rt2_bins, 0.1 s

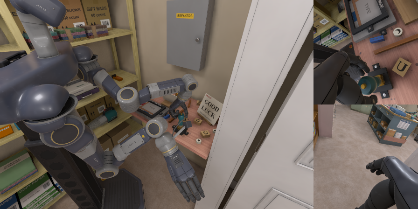R 462 -320 133, 33 -9 -94, 14 -98 14, 96, tips 15 -12 123, 21 106 124, 4 106 125, -13 107 122, -28 104 102. L 551 57 115, 27 -21 -94, 74 -57 35, 50, tips 15 -14 124, 24 -79 126, 7 -79 126, -10 -40 66, -21 -39 60. Base. Camera 304 -566 672, 14 80 -58, 98 -19 -4

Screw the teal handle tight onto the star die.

0 128 128 128 128 128 128 0 128 128 128 128 128 128 128 128 128 128 128 128 128 128 128 128 128 128 128 128 148 122 128 128 128 128 128 128 128 128 128 128 128 128 128 128 128 128 128 128
